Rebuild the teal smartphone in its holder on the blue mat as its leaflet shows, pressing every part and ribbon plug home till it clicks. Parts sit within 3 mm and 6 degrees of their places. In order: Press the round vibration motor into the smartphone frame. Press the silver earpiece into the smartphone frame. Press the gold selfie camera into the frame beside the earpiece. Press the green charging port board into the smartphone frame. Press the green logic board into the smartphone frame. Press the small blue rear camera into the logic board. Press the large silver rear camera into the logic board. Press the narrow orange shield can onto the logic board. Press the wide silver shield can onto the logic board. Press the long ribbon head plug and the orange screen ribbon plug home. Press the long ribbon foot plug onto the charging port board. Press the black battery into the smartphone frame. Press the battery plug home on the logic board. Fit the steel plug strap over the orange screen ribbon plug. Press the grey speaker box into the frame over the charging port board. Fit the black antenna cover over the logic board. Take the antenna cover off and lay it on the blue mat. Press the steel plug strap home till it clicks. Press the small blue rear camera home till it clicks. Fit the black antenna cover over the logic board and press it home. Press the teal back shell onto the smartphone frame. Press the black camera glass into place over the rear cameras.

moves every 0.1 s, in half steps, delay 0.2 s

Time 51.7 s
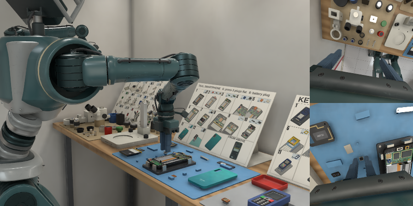C510 R511599548500600500558500419020e521514479 L411533638500600500560500420110e341487612

hold
R500506500
R500512500500498500500
R500514500
R500512500
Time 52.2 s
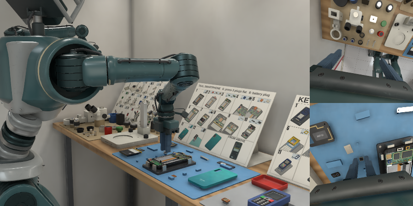C510 R511601548500600500559500419020e521515479 L411533638500600500560500420110e341487612

hold
hold
R500500500500500500489
hold
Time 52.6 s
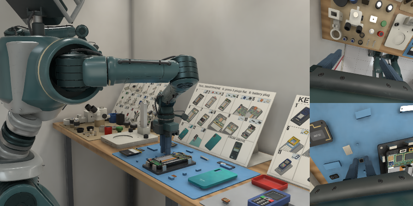C510 R511602548500600500559500419020e521516479 L411533638500600500560500420110e341487612

hold
hold
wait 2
R509478488
R520456472
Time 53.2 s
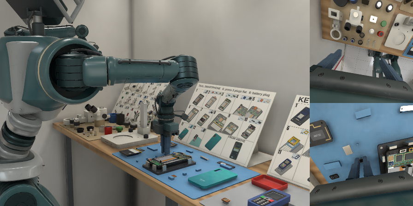C510 R511602548500600500559500419011e521516479 L411533638500600500560500420110e341487612

R535450450
R543462436500500500500
R537482445
R524502464500500500500
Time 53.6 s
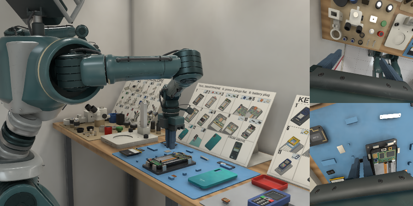C510 R517594540500600500559500419011e523511471 L411533638500600500560500420110e341487612

R512516482
R503524495
R500520500
R500512502
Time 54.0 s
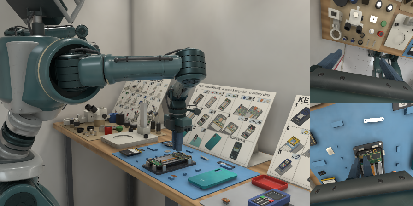C510 R522594533500600500559500419011e524511462 L411533638500600500560500420110e341487612

R500506500
hold
hold
hold
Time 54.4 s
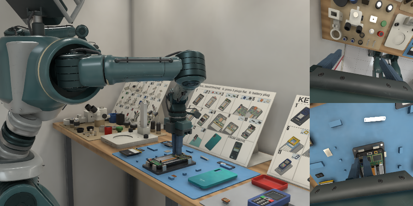C510 R522597533500600500559500419011e524512463 L411533638500600500560500420110e341487612

R500500500500500500505
hold
hold
hold
R500496500
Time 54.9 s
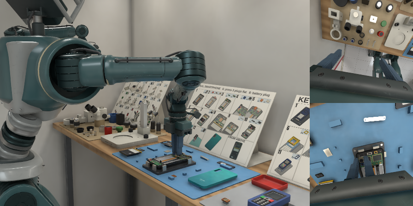C510 R522597533500600500559500419016e524512463 L411533638500600500560500420110e341487612

R500492500
R500490500
R500492500
R502496500500500500484
hold
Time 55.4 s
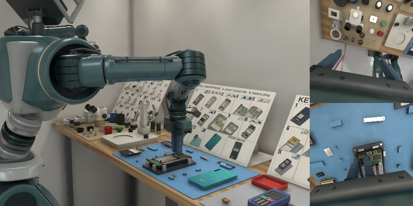C510 R522595533500600500559500419016e524512462 L411533638500600500560500420110e341487612

R502502500500500502500
R500504500
R500510500
R500516500
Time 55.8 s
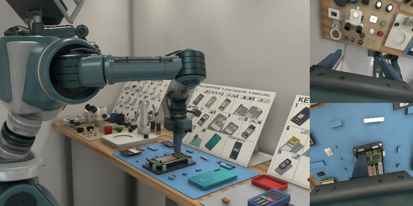C510 R522595533500600500559500419000e524512462 L411533638500600500560500420110e341487612

R500520500e500502508 Le500500498
R500528500
R500532500
hold
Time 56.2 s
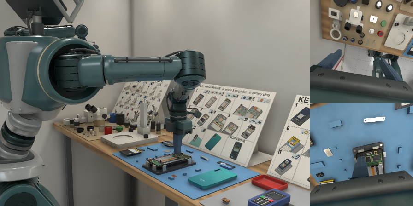C510 R522596533500600501559501419000e524512463 L411533637500600500560500420110e341487612

hold
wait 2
R500514498
R498496498
R498478491
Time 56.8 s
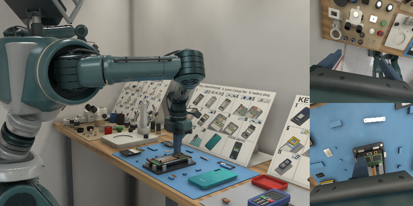C510 R522596533500600500559500419000e524512463 L411533637500600500560500420110e341487612

R496462479500500498524
R493468449
R486484421
R482500396
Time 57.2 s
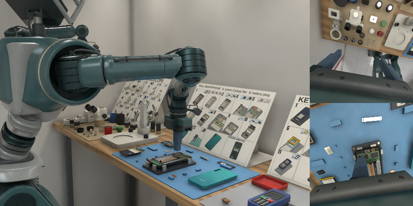C510 R522592531500600500559500419000e524509460 L411533638500600500560500420110e341487612

R480510383
R483520392
R485528409e471512416
R488534440e482508453
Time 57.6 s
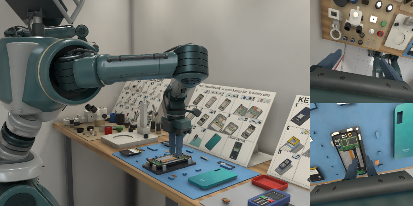C510 R518592506500600500559500419024e520510432 L411533638500600500560500420110e341487612

R494534470e493510484
R499528487e499514496
R501522496500502500500e500518500
R500512500
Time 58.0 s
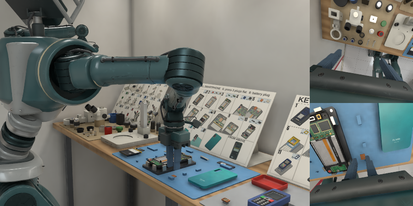C510 R516599495500600500559500419024e517512426 L411533638500600500560500420110e341487612

hold
hold
hold
R500510500
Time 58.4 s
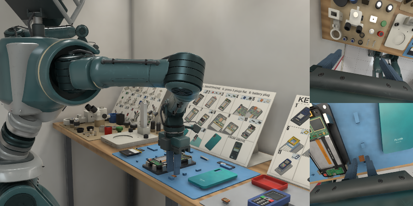C510 R516601494500600500558500419024e517513426 L411533638500600500560500420110e341487612

R502520500498498500500
R502518498
R500510498
R500506500
